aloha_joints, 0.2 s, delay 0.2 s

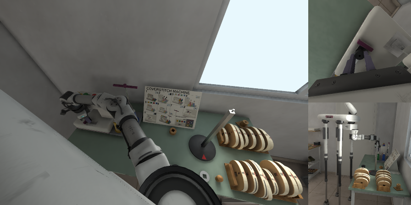R joints -53 87 -101 50 -88 80 -51, 393 663 858, 5 1 -100, 43 90 3, 26. Torso joints 687. Base. Head 29 46. Camera 241 39 1480, 61 33 -72, 48 -88 0
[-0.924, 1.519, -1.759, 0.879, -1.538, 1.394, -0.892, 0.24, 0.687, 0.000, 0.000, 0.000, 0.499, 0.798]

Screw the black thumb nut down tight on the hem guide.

[-0.915, 1.520, -1.758, 0.897, -1.547, 1.387, -1.457, 0.38, 0.687, 0.000, 0.000, 0.000, 0.499, 0.798]
